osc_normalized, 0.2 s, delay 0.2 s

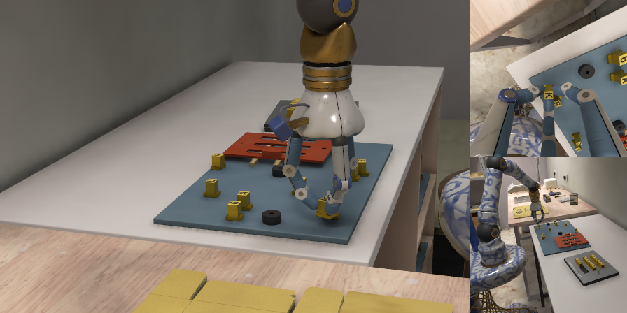R 355 313 48, 0 1 -100, 57 -82 0, 13, tips 0 -15 146, 13 8 145, -11 7 145. Base. Camera 165 1185 395, 32 -90 -31, -94 -33 -3

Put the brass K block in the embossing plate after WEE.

[0.048, -0.243, 0.041, -0.007, 0.003, 0.059, 1.00, 0.000, 0.007, -0.006, -0.006, -0.001, 0.000, 0.008, -0.006, 0.000, 0.000, 0.000, 0.000]
